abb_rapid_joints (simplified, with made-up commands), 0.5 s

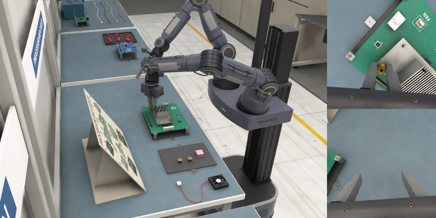R joints 0 24 -11 112 44 9 103, 544 -237 116, 60 22 -77, 34 -94 0, 78. L joints -7 63 35 68 -51 74 -94, 552 -14 70, -1 0 -100, -58 82 0, 17. Torso joints 524. Base. Camera 957 1341 908, -28 -81 -52, -95 32 0
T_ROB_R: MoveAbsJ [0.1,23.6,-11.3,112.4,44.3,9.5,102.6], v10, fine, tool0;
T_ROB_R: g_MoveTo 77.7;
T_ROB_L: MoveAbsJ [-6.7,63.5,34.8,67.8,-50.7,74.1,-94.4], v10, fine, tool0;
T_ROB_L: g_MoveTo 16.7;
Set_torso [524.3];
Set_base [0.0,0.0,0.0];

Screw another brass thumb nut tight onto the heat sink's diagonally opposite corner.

T_ROB_R: MoveAbsJ [-0.1,23.5,-11.4,112.4,44.3,9.5,102.8], v10, fine, tool0;
T_ROB_L: MoveAbsJ [-3.6,65.7,41.5,67.8,-56.6,77.2,-138.7], v60, fine, tool0;
T_ROB_L: g_MoveTo 0.0;
Set_base [0.0,0.1,0.0];
